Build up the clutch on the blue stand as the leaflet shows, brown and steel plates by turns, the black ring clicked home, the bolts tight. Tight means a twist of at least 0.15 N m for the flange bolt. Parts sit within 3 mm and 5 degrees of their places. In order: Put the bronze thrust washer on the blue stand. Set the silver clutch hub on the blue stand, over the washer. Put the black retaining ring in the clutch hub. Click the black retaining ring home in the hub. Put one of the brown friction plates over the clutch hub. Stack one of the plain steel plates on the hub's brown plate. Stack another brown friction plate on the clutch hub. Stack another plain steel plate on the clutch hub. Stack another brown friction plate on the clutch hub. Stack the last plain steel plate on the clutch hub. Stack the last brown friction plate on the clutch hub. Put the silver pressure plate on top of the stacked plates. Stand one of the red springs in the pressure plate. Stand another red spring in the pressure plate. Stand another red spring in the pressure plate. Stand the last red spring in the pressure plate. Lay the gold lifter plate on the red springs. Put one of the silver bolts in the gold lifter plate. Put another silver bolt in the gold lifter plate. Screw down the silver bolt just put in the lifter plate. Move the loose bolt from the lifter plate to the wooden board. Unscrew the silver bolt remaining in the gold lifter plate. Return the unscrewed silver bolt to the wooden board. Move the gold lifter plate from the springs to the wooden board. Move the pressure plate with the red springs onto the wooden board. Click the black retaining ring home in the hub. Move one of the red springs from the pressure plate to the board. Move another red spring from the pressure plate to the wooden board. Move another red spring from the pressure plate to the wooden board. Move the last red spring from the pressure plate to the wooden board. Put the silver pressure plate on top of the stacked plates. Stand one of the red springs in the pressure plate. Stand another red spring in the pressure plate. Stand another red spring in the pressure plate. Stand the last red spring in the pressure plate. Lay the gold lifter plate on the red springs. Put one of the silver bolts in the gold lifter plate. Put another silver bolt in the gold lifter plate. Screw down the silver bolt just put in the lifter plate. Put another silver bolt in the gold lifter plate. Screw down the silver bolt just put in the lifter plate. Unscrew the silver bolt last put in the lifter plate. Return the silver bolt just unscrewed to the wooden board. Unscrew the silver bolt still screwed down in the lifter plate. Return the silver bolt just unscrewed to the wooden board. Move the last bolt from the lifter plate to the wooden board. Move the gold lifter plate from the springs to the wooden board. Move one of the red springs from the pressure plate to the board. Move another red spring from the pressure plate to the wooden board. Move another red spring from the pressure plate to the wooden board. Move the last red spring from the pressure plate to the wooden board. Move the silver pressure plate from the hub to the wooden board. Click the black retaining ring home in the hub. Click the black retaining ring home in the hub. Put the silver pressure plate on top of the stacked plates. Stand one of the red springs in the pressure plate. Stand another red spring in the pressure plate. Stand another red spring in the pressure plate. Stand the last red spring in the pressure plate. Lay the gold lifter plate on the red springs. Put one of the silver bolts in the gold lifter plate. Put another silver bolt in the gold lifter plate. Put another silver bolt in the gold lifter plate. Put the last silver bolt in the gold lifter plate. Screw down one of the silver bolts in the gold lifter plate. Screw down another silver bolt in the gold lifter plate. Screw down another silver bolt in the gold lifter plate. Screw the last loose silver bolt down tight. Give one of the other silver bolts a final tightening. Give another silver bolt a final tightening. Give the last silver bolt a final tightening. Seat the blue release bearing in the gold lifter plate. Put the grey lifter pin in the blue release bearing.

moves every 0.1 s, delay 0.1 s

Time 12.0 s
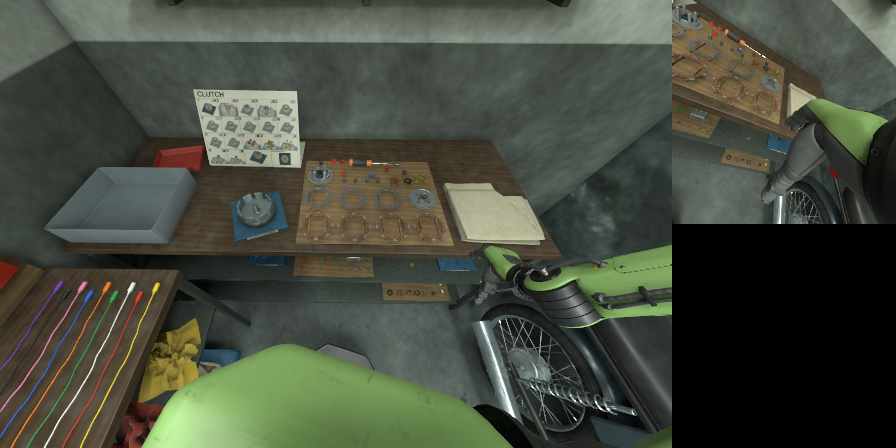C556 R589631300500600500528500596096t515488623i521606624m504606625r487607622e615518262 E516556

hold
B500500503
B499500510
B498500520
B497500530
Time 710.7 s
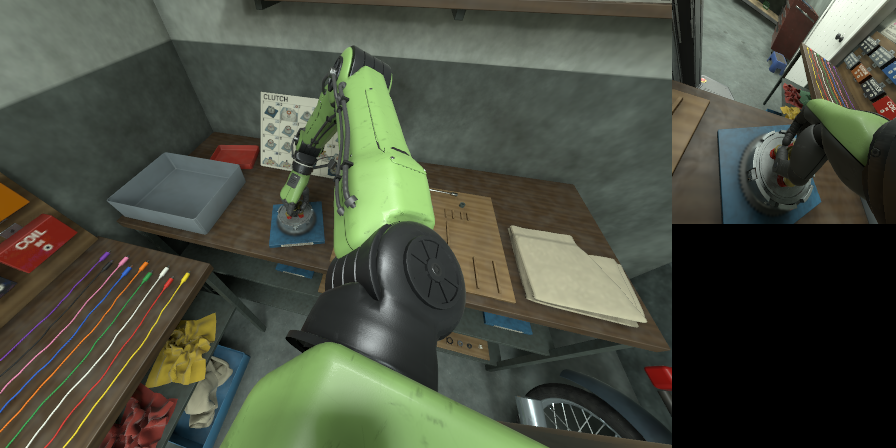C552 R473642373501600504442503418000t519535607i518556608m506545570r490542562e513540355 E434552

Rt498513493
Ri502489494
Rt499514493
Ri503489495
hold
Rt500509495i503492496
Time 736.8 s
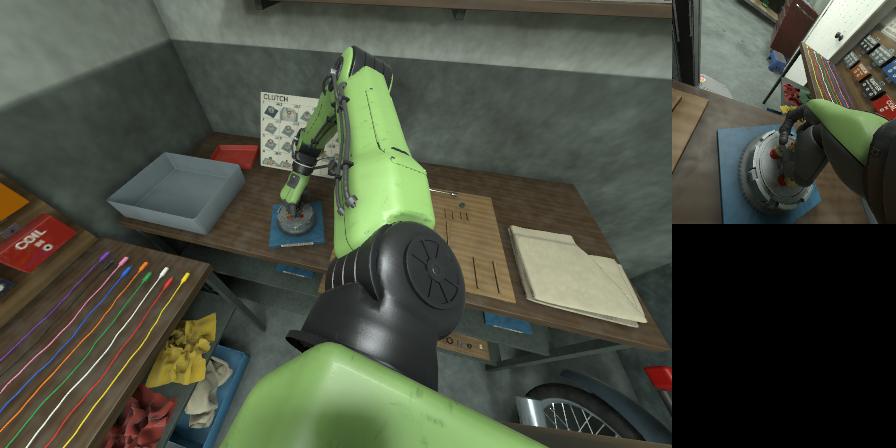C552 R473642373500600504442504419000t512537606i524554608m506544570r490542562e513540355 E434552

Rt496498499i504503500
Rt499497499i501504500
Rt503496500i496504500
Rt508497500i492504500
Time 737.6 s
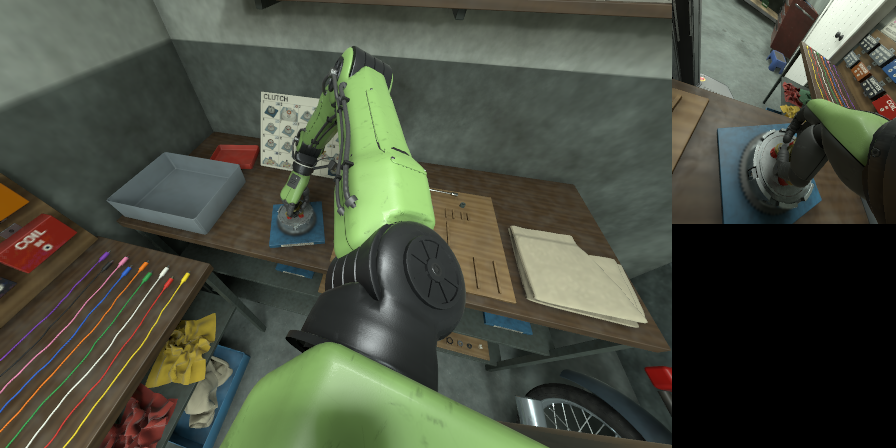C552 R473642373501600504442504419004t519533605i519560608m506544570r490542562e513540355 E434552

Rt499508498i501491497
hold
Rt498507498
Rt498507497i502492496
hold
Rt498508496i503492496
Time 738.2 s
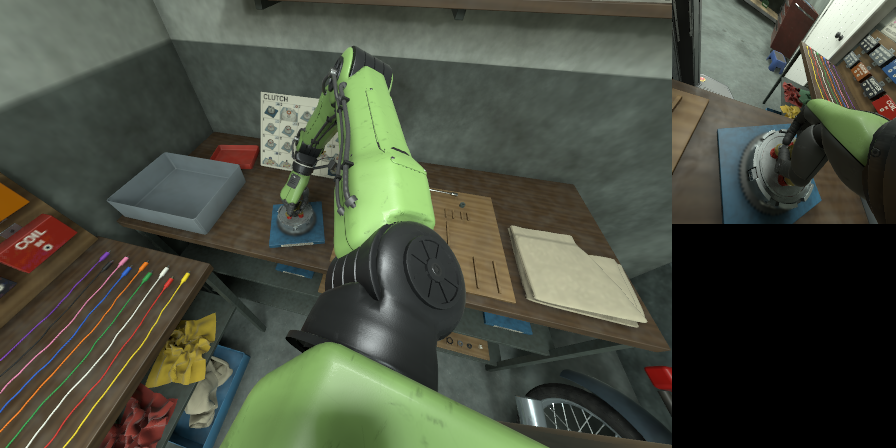C552 R473642373500600504442504419000t517536606i519557608m506544570r490542562e513540355 E434552

hold
Rt498509496i502492496
Ri500492496
Rt496502500i502498500
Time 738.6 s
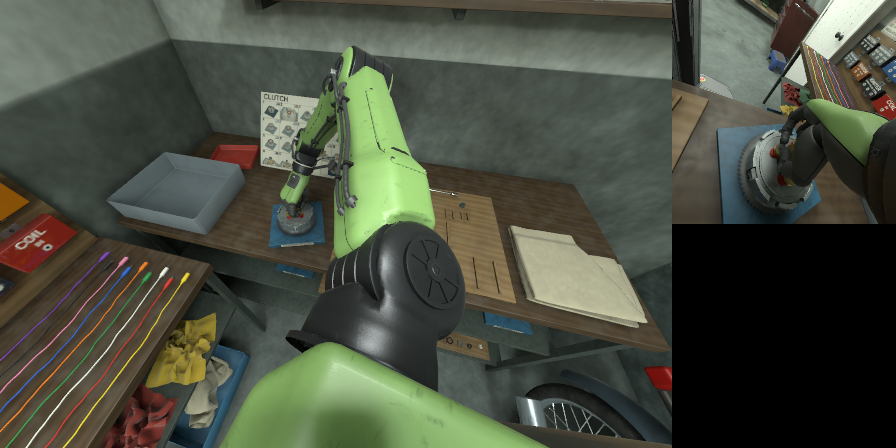C552 R473642373501600504442504419000t514536606i523556608m506544570r490542562e513540355 E434552

Rt496499500i503500500
Rt495498500i503503500
Rt497497500
Rt501497500i498505500
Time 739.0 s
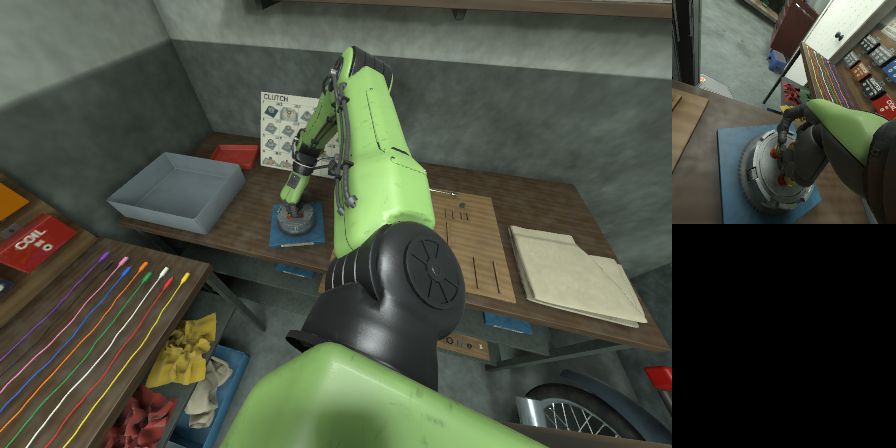C552 R473642373501600504442504419000t510537606i527555608m506544570r490542562e514540355 E434552

Rt506497500i493504500
Rt509497500i491503500
Rt508499499
Rt504502499i497496499
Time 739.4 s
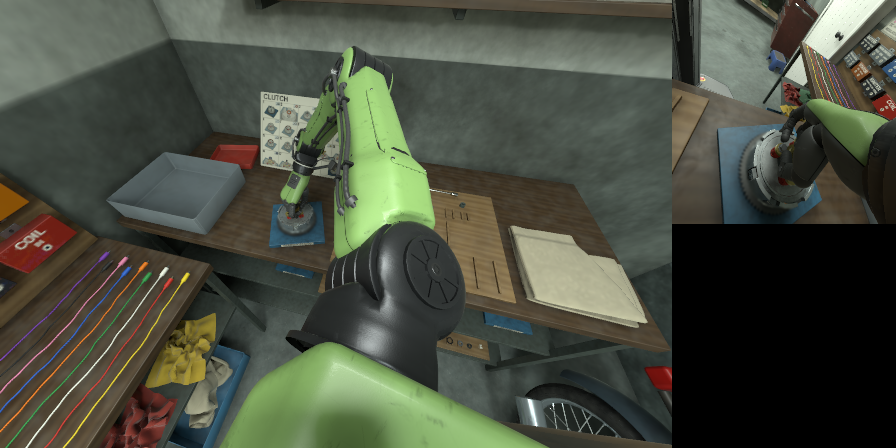C552 R473642373501600504442504419004t515533606i521560608m506544570r490542562e514540355 E434552

Rt501506498i500492498
Rt500508498i501490497
Rt499507498i501492497
hold
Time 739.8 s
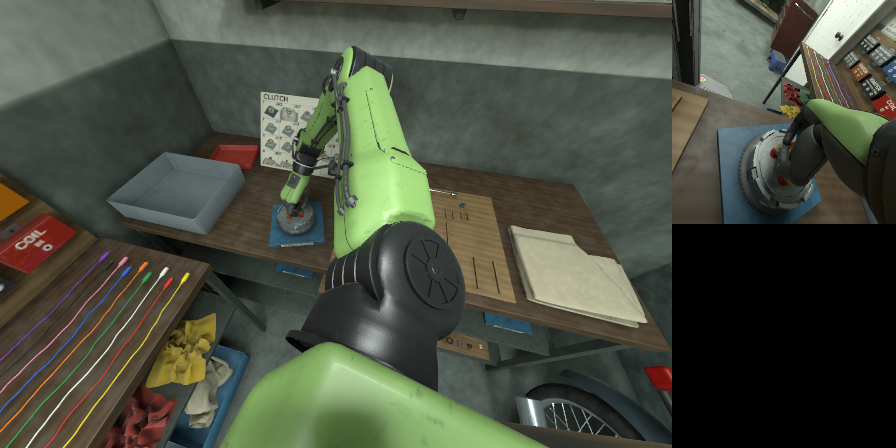C552 R473642373501600504442504419001t518535606i518557608m506544570r490542562e513540355 E434552

Rt498507497i502493496
Rt498507497
Rt497508497i503492497
hold
Rt498509497i502492497
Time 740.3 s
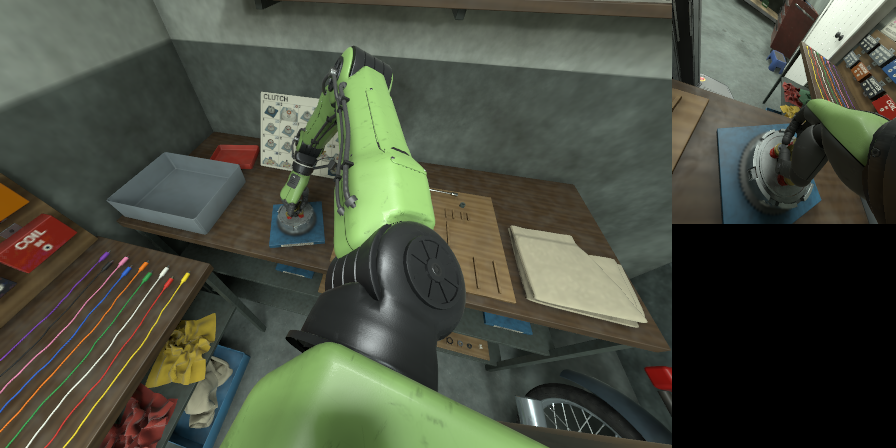C552 R473642373501600504442504419000t516536606i520557608m506544570r490542562e513540355 E434552

Ri500492496
Ri499492496
Rt497500499i502499499
Rt495498499i504502499
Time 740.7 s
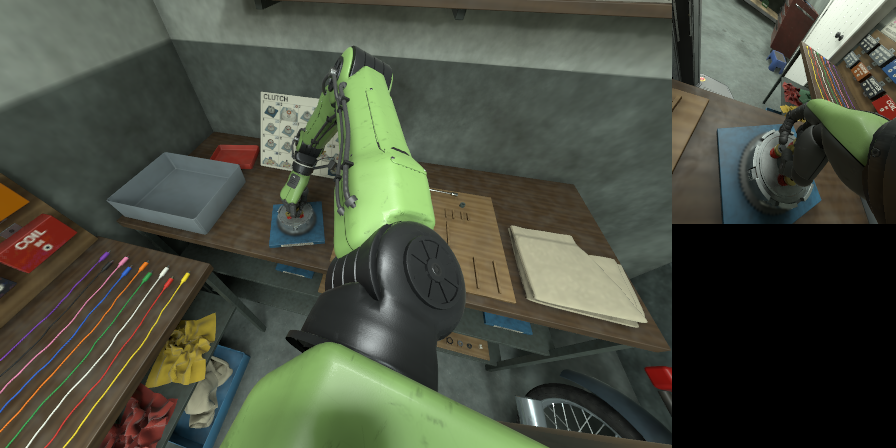C552 R473642373500600504442504419000t512537607i524555608m506544570r490542562e513540355 E434552

hold
Rt499497500i500504500
Rt504497500i495504500
Rt508496500i491504500
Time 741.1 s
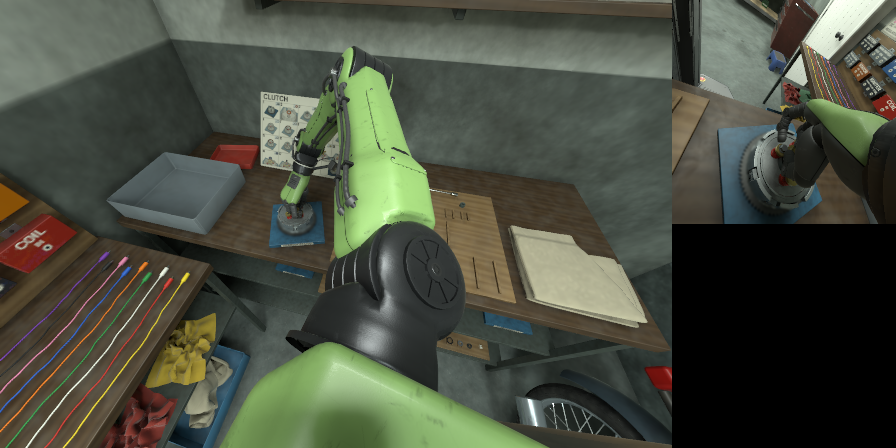C552 R473642373501600504442504419000t509536605i527557607m506544570r490542562e513540355 E434552

Rt509498500
Rt506501500i496499500
Rt502505499i499494499
Rt501508498i501490498
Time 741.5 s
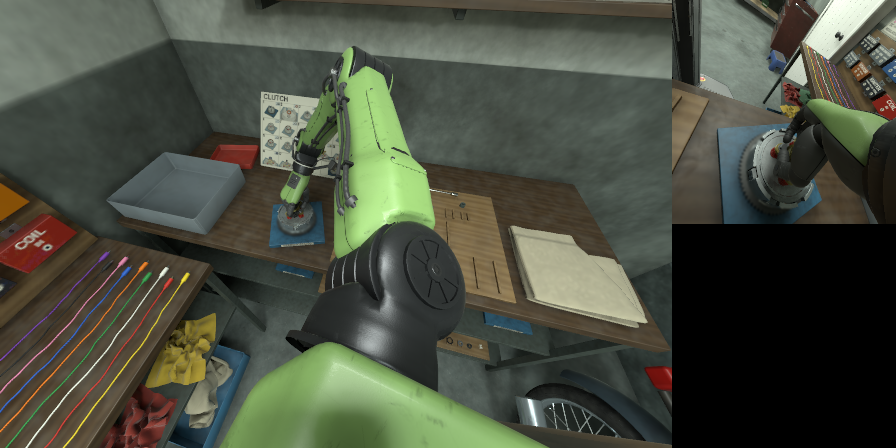C552 R473642373501600504442504419004t518533606i519561608m506544570r490542562e514540355 E434552

Rt499507497i502491497
hold
Rt498507497
Rt498507497i501492496
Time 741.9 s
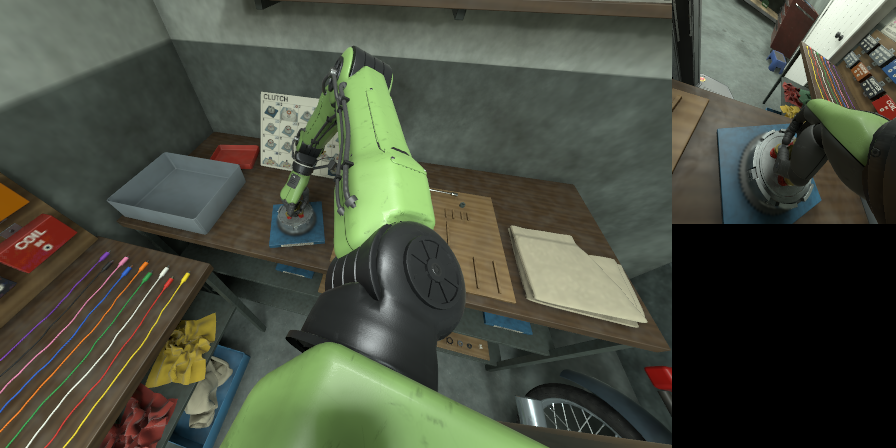C552 R473642373500600504442504419000t518535606i520557608m506544570r490542562e513540355 E434552

Rt497508497
Ri501492496
Rt498509497
Rt498509497i501491497
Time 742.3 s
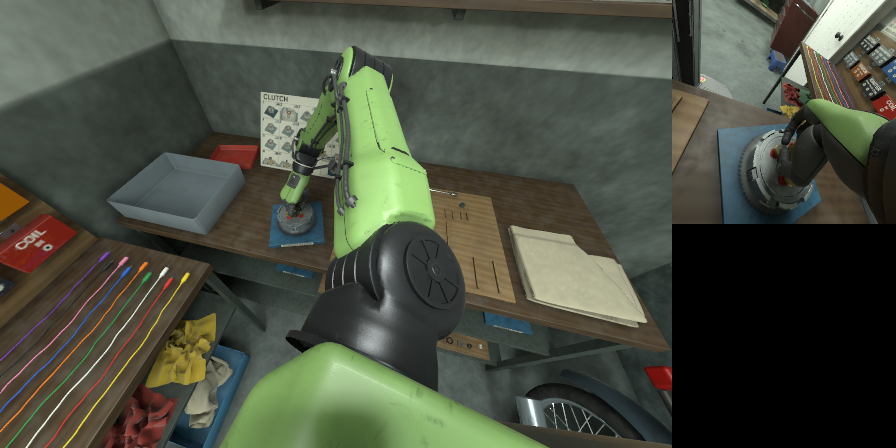C552 R473642373500600504442504419000t515536606i520556608m506544570r490542562e513540355 E434552

Ri501492497
Rt497501500i504498500
Rt495499499i504501499
Rt495498499i504503499
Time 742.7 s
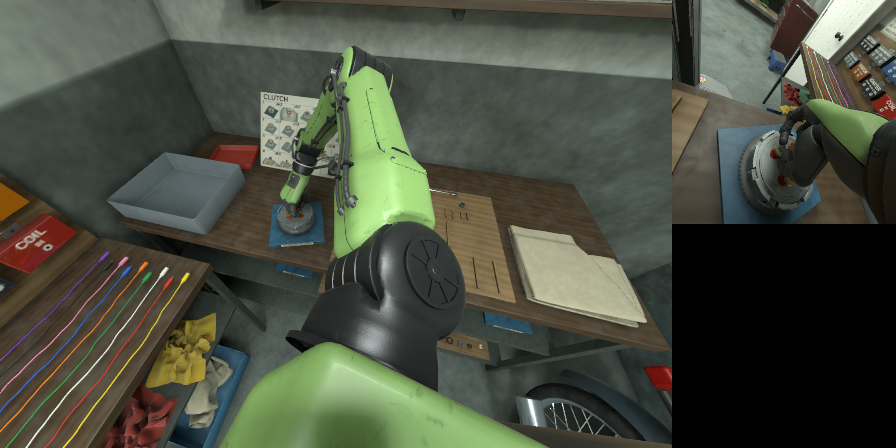C552 R473642373500600504442504419000t512537607i524554608m506544570r490542562e513540355 E434552

Rt498497500i502504500
Rt502497500i497504500
Rt507497500i493504500
Rt509497500i491503500
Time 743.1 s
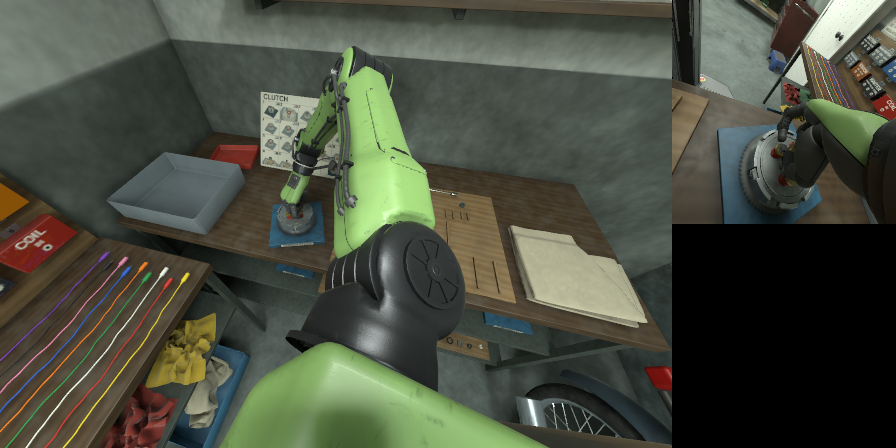C552 R473642373500600504442504419001t510535606i527558608m506544570r490542562e513540355 E434552

Rt507499500i494500500
Rt503503499i498495499
Rt501507498i501491498
Rt500508497i501490497
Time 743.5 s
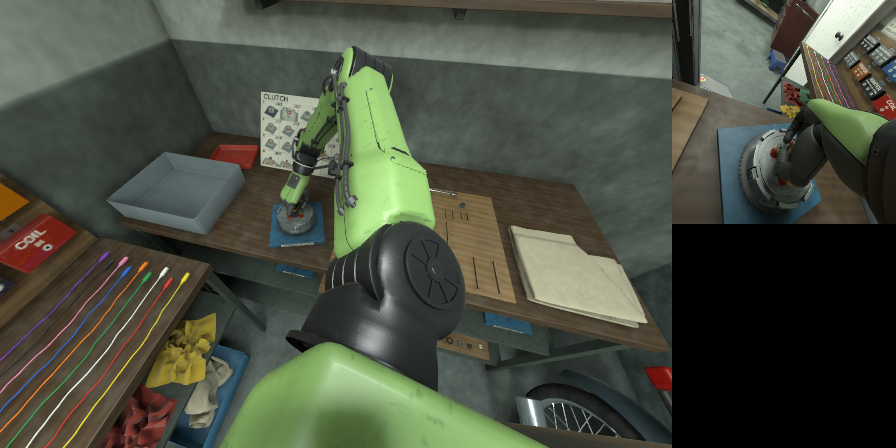C552 R473642373501600504442504419003t519533605i518559607m506544570r490542562e513540355 E434552

Rt499507498
Ri501493497
Rt498507497
Rt498507497i503492496
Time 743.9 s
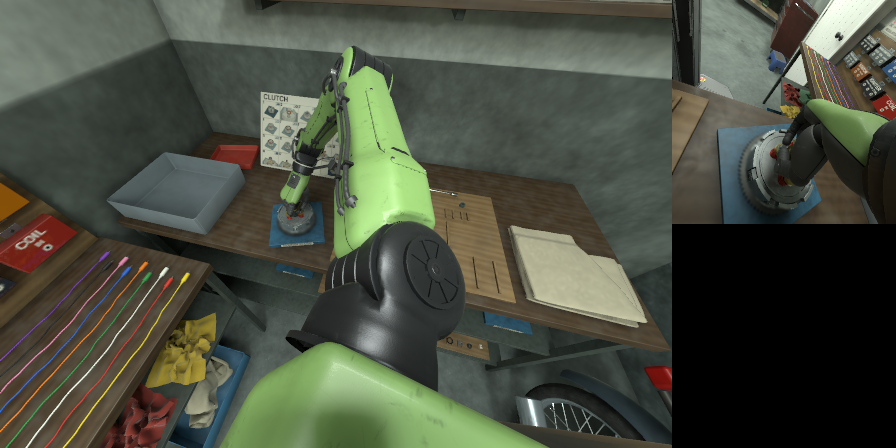C552 R473642373500600504442504419000t518535606i518557608m506544570r490542562e513540355 E434552

Rt498508496
Rt498508496
Ri500492496
Rt498508497
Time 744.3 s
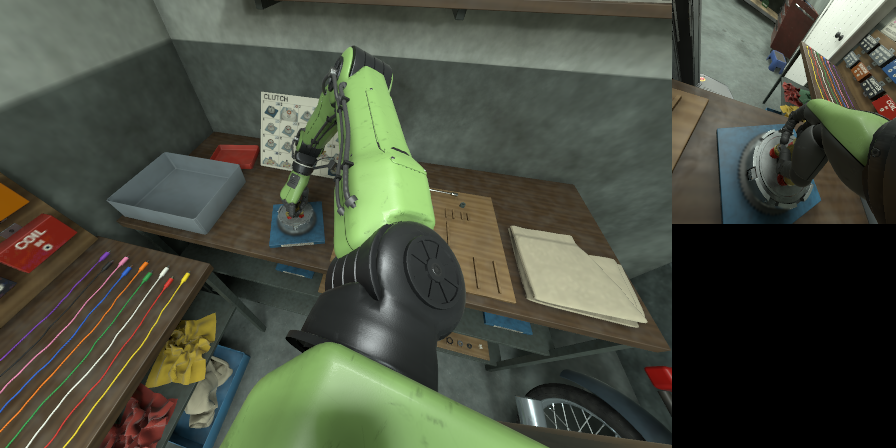C552 R473642373501600504442504419000t515536606i522556608m506544570r490542562e513540355 E434552

hold
Rt496500500i503500500
Rt495498499i504502499
Rt497498500i504503500
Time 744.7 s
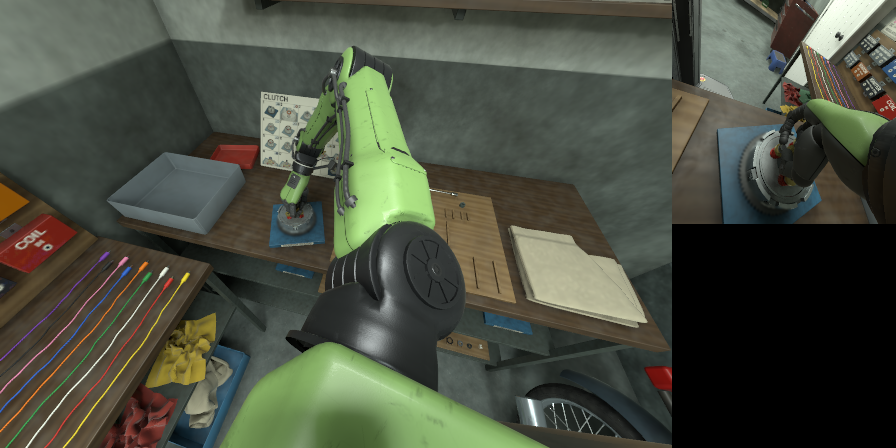C552 R473642373501600504442504419000t512537606i524555608m506544570r490542562e513540355 E434552

Rt501497500i499504500
Rt506497500i495504500
Rt508497500i492503500
Rt507499500i494501500
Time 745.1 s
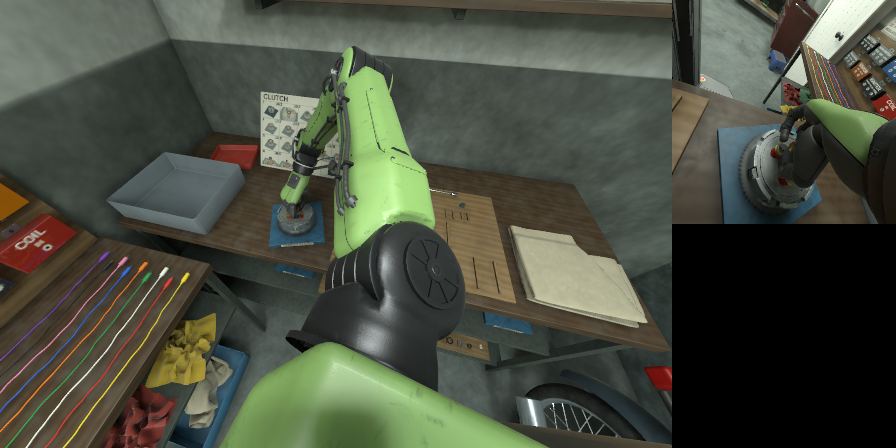C552 R473642373501600504442504419004t514534606i523560608m506544570r490542562e513540355 E434552

Rt504502499i497497499
Rt502505498i500493498
Rt500508498i501490498
Rt499507498i501492498
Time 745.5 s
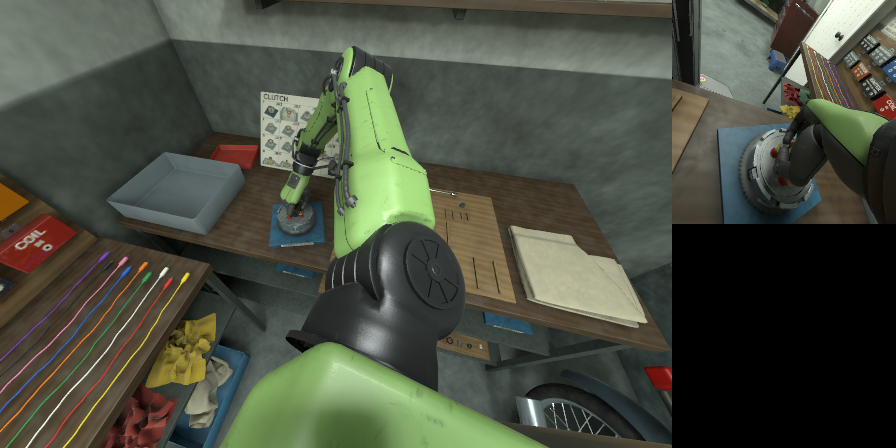C552 R473642373501600504442504419001t519535605i519557607m506544570r490542562e513540355 E434552

hold
Rt498507497
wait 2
Rt499507497i502493496
hold
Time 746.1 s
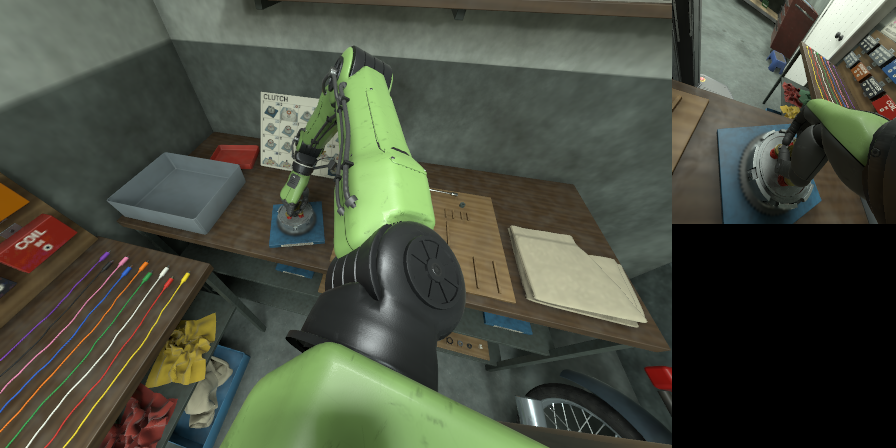C552 R473642373500600504442504419000t517535606i519556608m506544570r490542562e513540355 E434552

hold
Rt499507496
Rt499499500i501500500
Rt498498499i501503500
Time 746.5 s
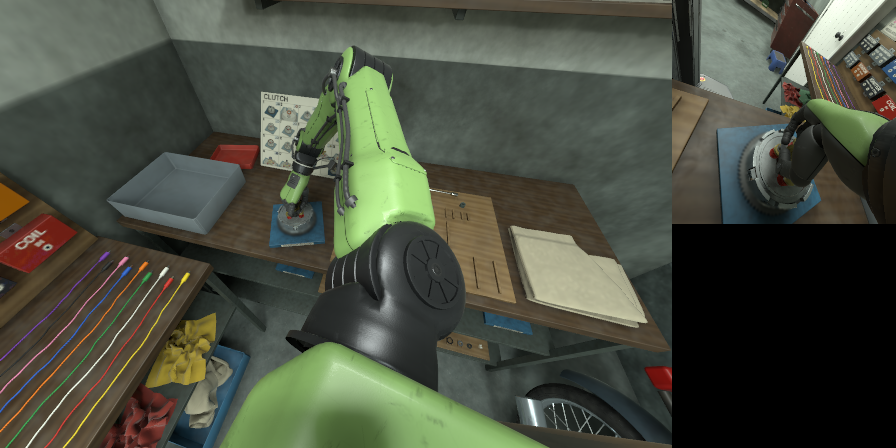C552 R473642373500600504442504419000t516536606i520556608m506544570r490542562e513540355 E434552

Ri502504500
Rt500498500i500504500
Rt502498500i498503500
Rt504499500i497501500
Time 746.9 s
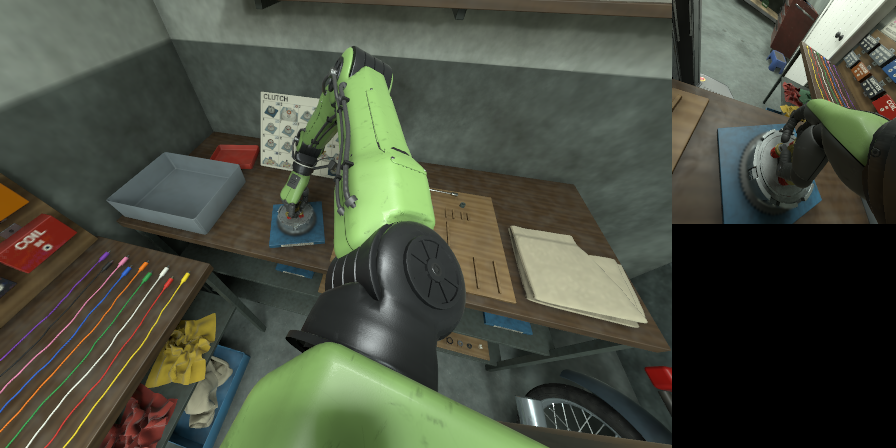C552 R473642373501600504442504419004t515534605i522560608m506544570r490542562e513540355 E434552

Rt504499500i497501500
Rt502501500i498498500
Rt501504499i500494499
Rt500508498i501490497
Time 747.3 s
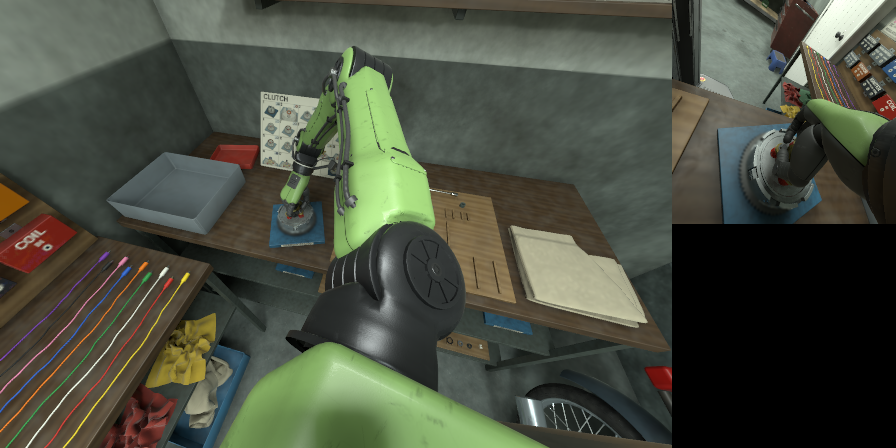C552 R473642373501600504442504419004t519533605i518560608m506544570r490542562e513540355 E434552

Rt499508498i502490497
hold
hold
hold
Rt499506497
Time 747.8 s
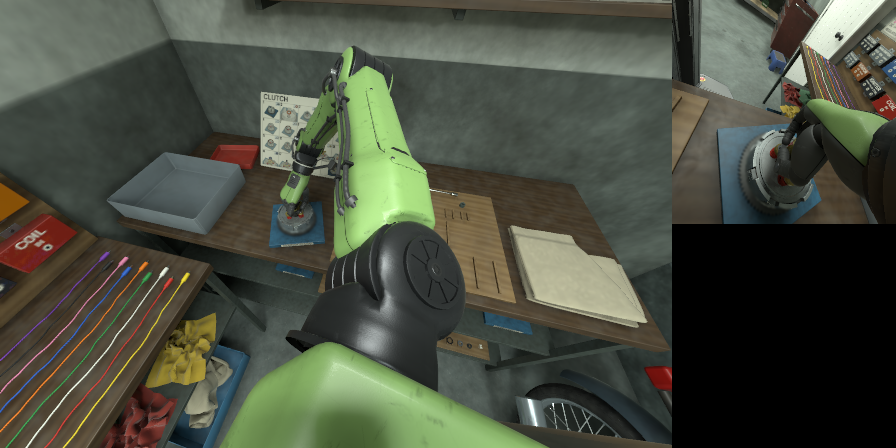C552 R473642373500600504442504419000t518536606i519557609m506544570r490542562e513540355 E434552

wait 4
Rt501507497
Rt500504497i500497497
Rt500500499i500502499
Rt499497499i500505499
Rt500497500
hold
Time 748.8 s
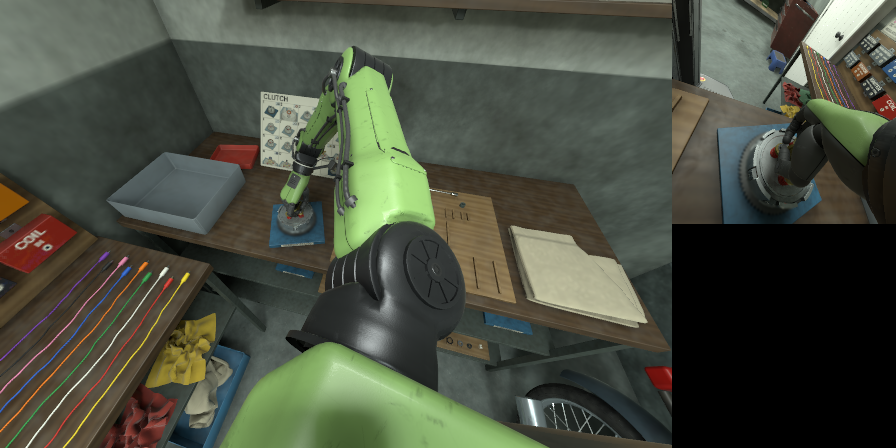C552 R473642373501600504442504419003t517534605i519559607m506544570r490542562e513540355 E434552

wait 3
Ri499501500m500499502r500499502
Rt500498501m500499504r500498504
Rt500499501
hold
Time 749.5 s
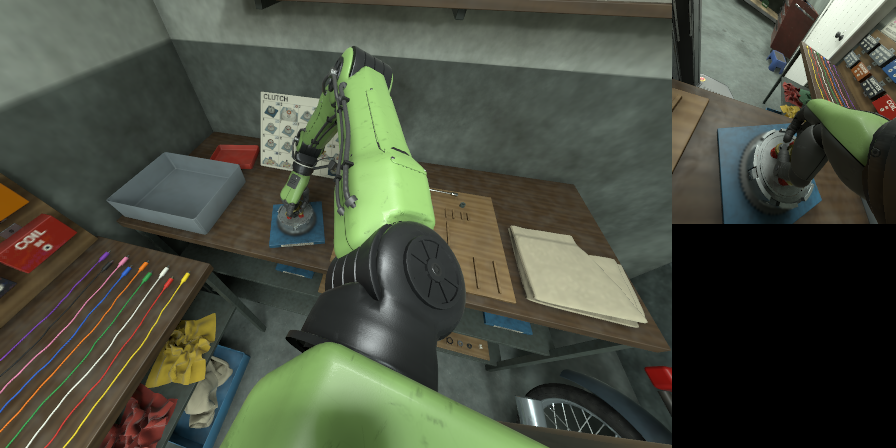C552 R473642373501600504442504419005t517532606i519562607m506543572r490541564e513540355 E434552

R500498499500499500500m500500501
hold
R500499500
hold
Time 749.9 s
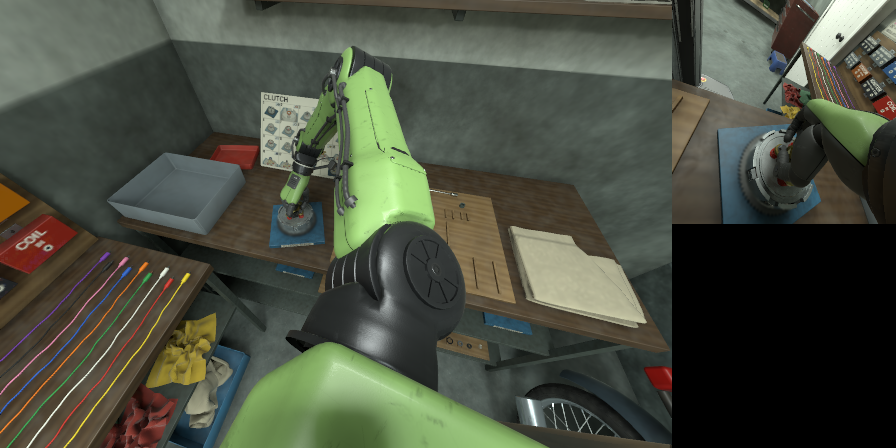C552 R473642373500600504442504418006t517532606i518562608m506543574r490540566e513540355 E434552

hold
Rt500501500
Rt500505500i500495500
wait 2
Ri500495500
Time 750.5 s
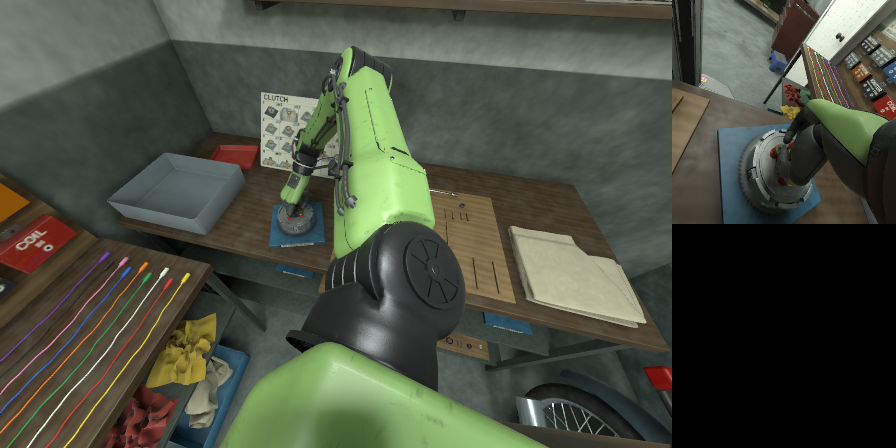C552 R473642373501600504442504418001t517535606i518559608m506543574r490540566e513540355 E434552

Rt500496500
Rt500497500i500499500
Rt500500498i500498498
Rt501504497i501497497m500500497r500500497
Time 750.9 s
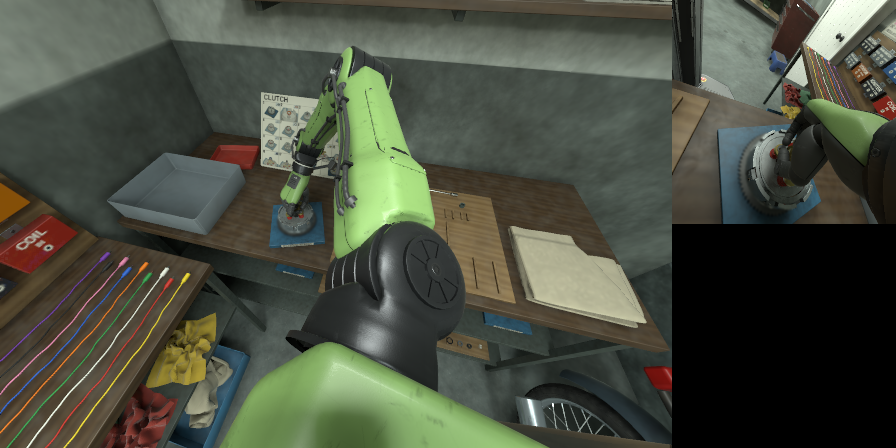C552 R473642373501600504442504418001t517534607i518556608m506543574r490540566e513540355 E434552

Rt501506497i501495497
Rm500500497r500500497
Rm500500497r500500497
Ri501494497m500500497
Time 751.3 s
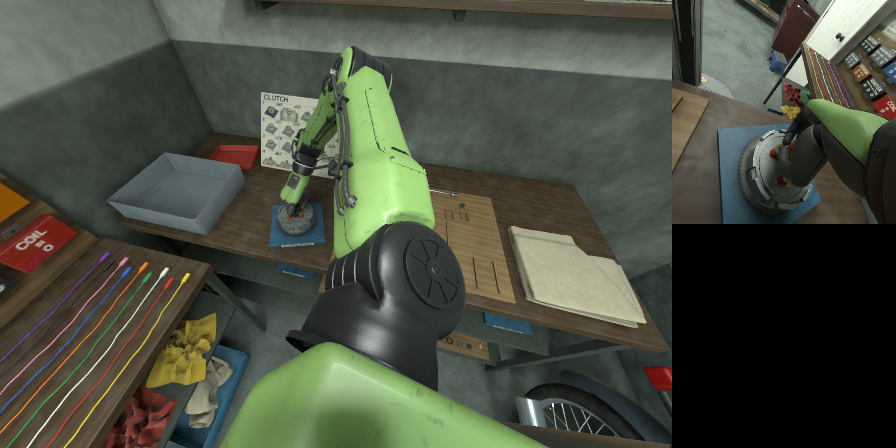C552 R473642373501600504442504418000t518535605i519556608m506543571r490540563e513540355 E434552

Rt500505498m500500497r500500497
Rm500500497r500501497
hold
Rm500500497r500501497
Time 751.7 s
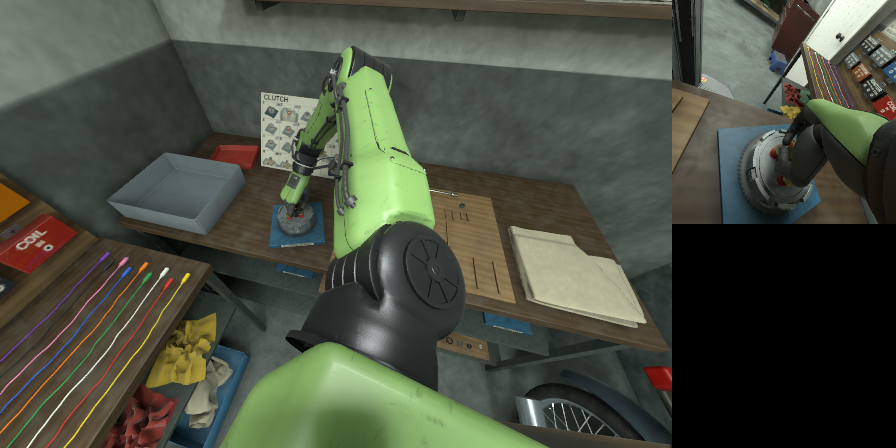C552 R473642373501600504442504418000t518535606i519556608m506543567r490540559e513540355 E434552

hold
hold
Rm500501498r500501499
hold
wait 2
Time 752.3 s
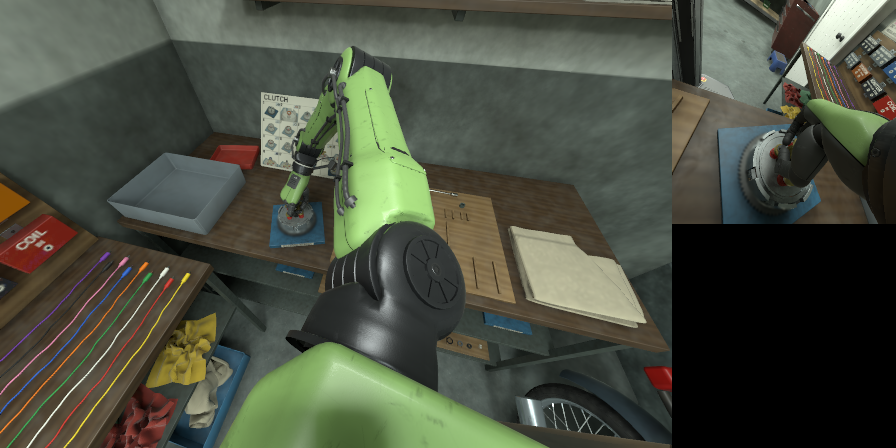C552 R473642373501600504442504418000t517535606i519556608m507544563r490542556e513540355 E434552

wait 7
Ri501495498m500500501r500500501
Rt500500499i500502499m500500502
Rt500498500i500505500m500500503r500499502
Rr500499503
R501500500t501498500m500500502
Rm500500502r500500502
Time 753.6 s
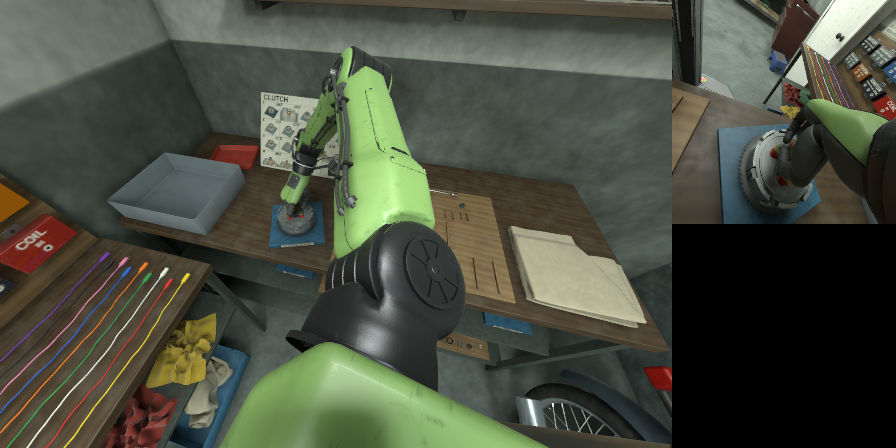C552 R473642373501600504442504418004t517534605i519561608m506544566r490541559e513540355 E434552

hold
Rt501501500i500497500m500500502r500500501
Rt500504499i500493498r500500501
Rt500508498i501490497
Rt499508498i502491497m500500501r500500501
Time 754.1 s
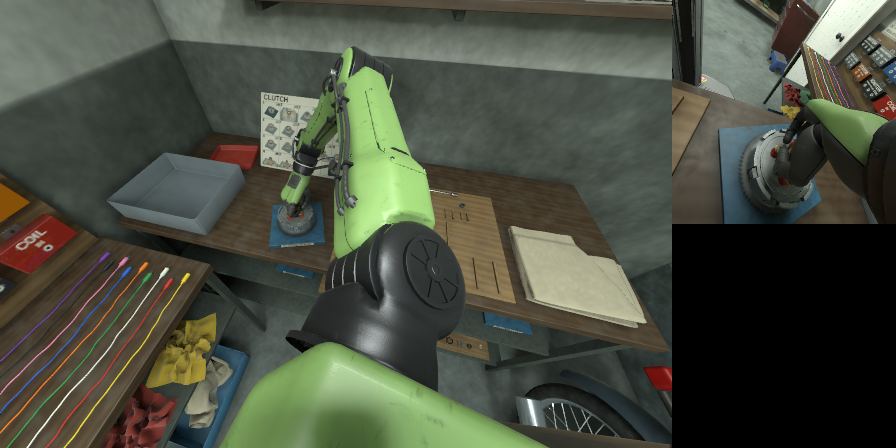C552 R473643373500600504442504418002t519534605i518558608m506544568r490541560e513540355 E434552

hold
Rt498503499
Ri501494497r500500501
R501500501t498502499
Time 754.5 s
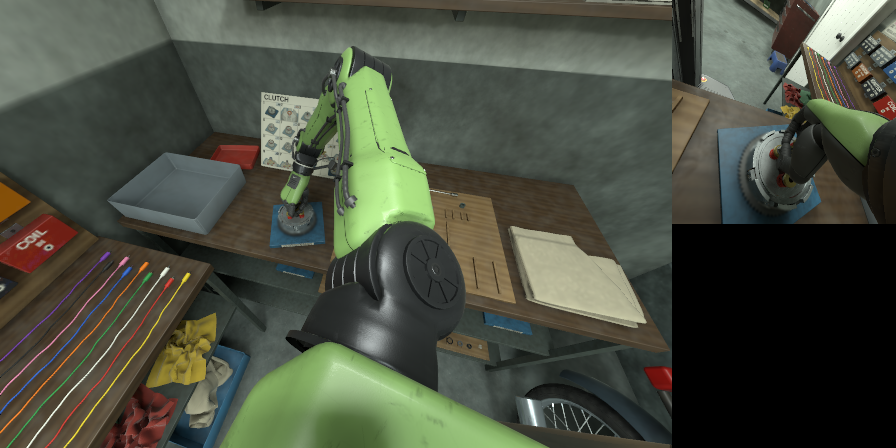C552 R473642373501600504442504418000t518542603i520554607m506544569r490541561e514540355 E434552

Rt498502500i501494497
hold
Rt498503500i501494497m500500501
hold
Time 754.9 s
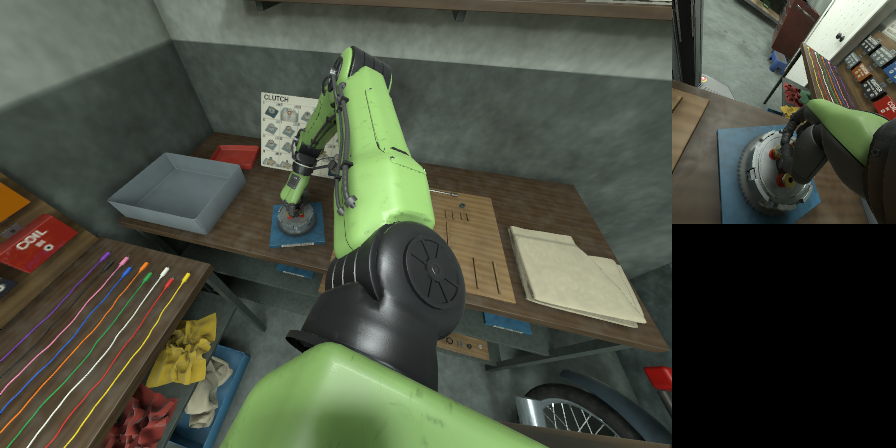C552 R473642373501600504442504418000t515543603i521554607m506544569r490541562e513540355 E434552

Rt495495502i503500500
Rt494493502i504502500
Rt494492502i505504501
Rt498494501i503504500
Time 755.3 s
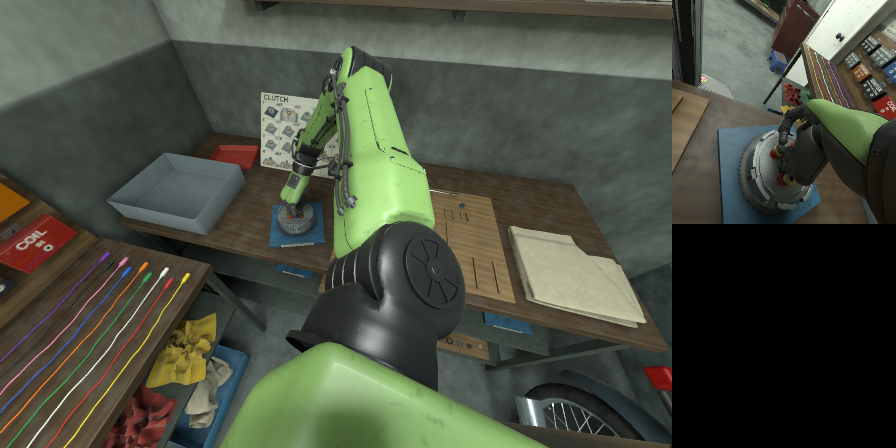C552 R473642373501600504442504418000t510540604i525555608m506544570r490541562e513540355 E434552

Rt503495501i498505500
Rt508497500i493504500
Rt509497500i491503500
Rt507499500i494500500
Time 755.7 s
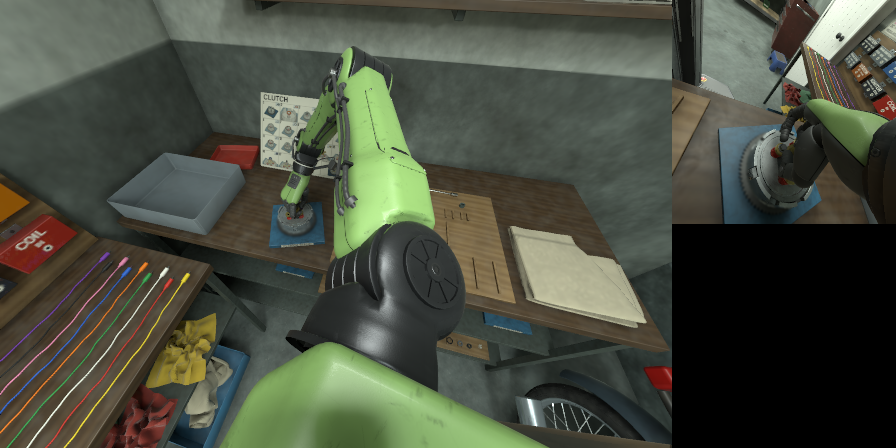C552 R473643373501600504442504418003t514534605i523560608m506544570r490541562e513540355 E434552

Rt504503499i498496499
Rt501507498i500491498
Rt500509497i501490497
Rt498507498
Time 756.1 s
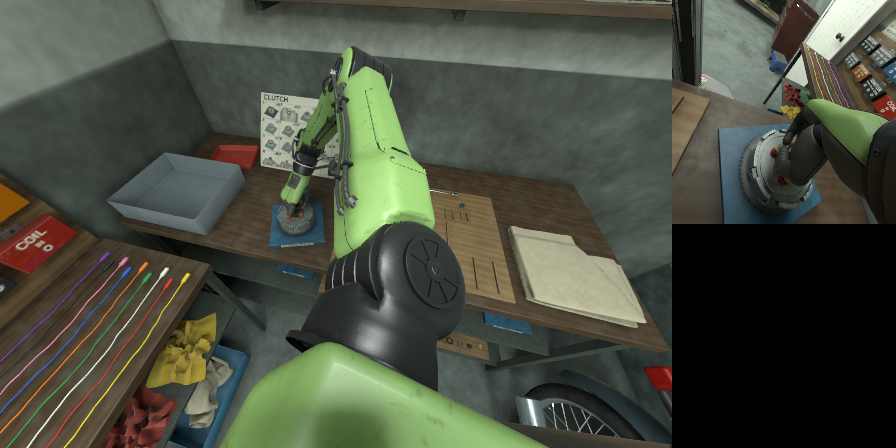C552 R473642373501600504442504418000t519536604i518557608m507544570r490541562e513540355 E434552

hold
Ri502494497
Rt498501500
Ri502494497
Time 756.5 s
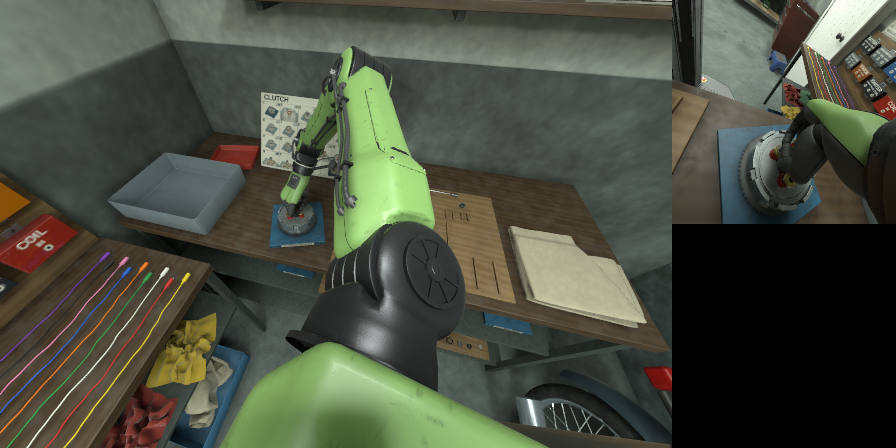C552 R473642373501600504442504418000t517542603i520555608m507544570r490541562e513540355 E434552

Rt498502500
Rt498502500i501494497
Rt498503500i501494497
Ri501493497
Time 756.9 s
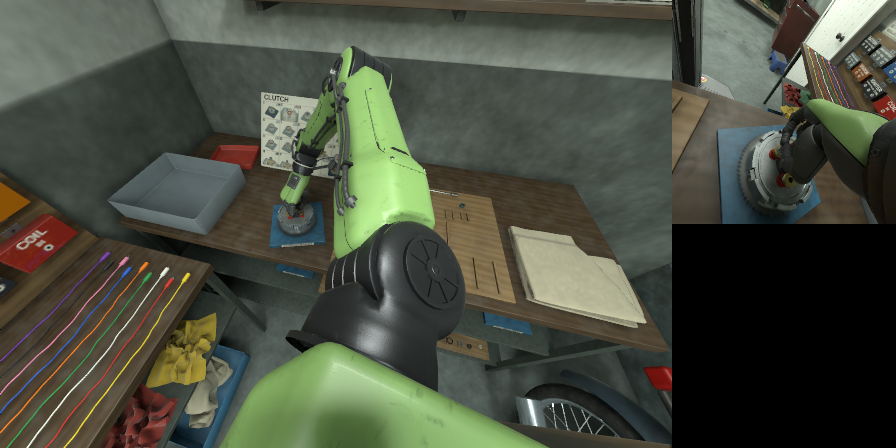C552 R473642373501600504442504418000t515543603i522554608m507544570r490541562e513540355 E434552

Rt495494502i503501500
Rt494491502i504504500
hold
Rt500494501i500505500
